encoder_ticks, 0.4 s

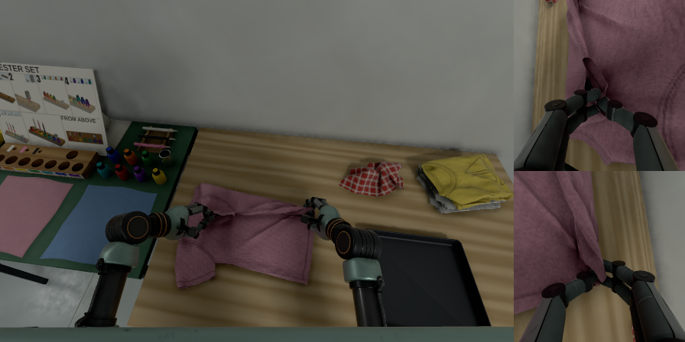R joints -21 -6 116 14 -51 -2, 463 -162 836, 70 23 -68, 72 -22 66, 0, tips 0 -5 142, 12 7 145, -12 5 144. L joints -16 10 114 43 -69 -25, 428 146 844, 42 -55 -72, -75 23 -62, 0, tips 0 6 143, 12 -6 145, -12 -5 144. Torso joints 760. Base. Head 0 54. Camera 124 0 1512, 58 0 -81, 0 -100 0
1807,1979,3365,2207,1471,2028,0,0,-5,142,12,7,145,-12,5,144,1868,2161,3349,2542,1259,1763,0,0,6,143,12,-6,145,-12,-5,144,760,0,0,2048,2047,2666

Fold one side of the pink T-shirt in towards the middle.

1804,1978,3367,2206,1471,2027,0,0,13,131,12,-9,137,-12,-10,136,1889,2157,3370,2531,1225,1789,0,0,-13,131,12,10,136,-12,9,137,760,0,0,2048,2047,2665
